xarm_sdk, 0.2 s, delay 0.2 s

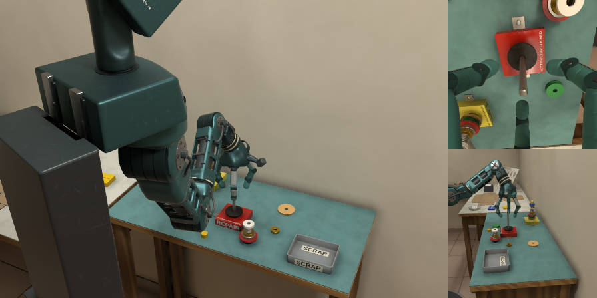R 497 221 124, -1 0 -100, -96 27 1, 65, tips 0 -41 153, 36 21 152, -35 20 152. Base. Camera -330 -638 949, 59 64 -50, 73 -68 -2
arm.set_servo_cartesian([496.8, 220.9, 123.8, 179.4, -0.2, -105.7])
arm.set_gripper_position(375)
arm.move_thumb(0.0, -40.9, 152.5)
arm.move_index(35.6, 20.5, 152.5)
arm.move_middle(-35.3, 20.4, 152.4)
base.move(0.0, 0.0, 0.0)

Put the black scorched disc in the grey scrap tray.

arm.set_servo_cartesian([496.0, 220.7, 55.7, 180.0, -0.1, -107.2])
arm.set_gripper_position(374)
arm.move_thumb(0.0, -41.0, 152.5)
arm.move_index(35.5, 20.9, 152.4)
arm.move_middle(-35.4, 20.7, 152.4)
